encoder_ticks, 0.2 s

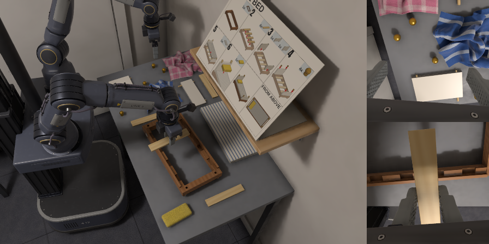R joints 4 24 1 91 -22 66 -13, 480 -291 946, -1 0 -100, 31 -95 0, 29. L joints -11 27 -3 87 -20 70 16, 494 193 973, 0 0 -100, 0 -100 0, 110. Torso joints 461. Base. Camera 383 -997 2019, 12 58 -81, 98 -19 1
2098,2320,2054,3079,1795,2800,1901,29,1920,2356,2017,3044,1822,2842,2235,110,461,0,0,2048

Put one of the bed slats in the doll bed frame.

2109,2397,2048,3032,1791,2763,1898,23,1920,2356,2017,3044,1822,2842,2235,110,461,0,0,2048
